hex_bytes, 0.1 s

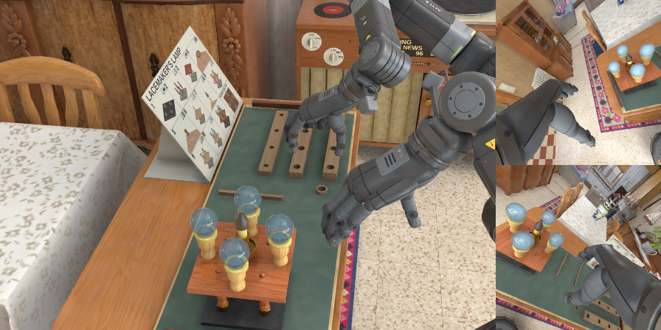R 96 679 923, -5 100 4, -97 -6 21, 73, tips 15 3 124, 24 91 126, 6 91 125, -10 40 66, -22 39 60. L 140 562 579, 0 100 0, 100 0 4, 96, tips 15 12 123, 21 -106 124, 4 -106 125, -13 -107 122, -28 -104 102. Base. Camera 994, -4 61 79, 100 6 0

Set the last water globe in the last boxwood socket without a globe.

done
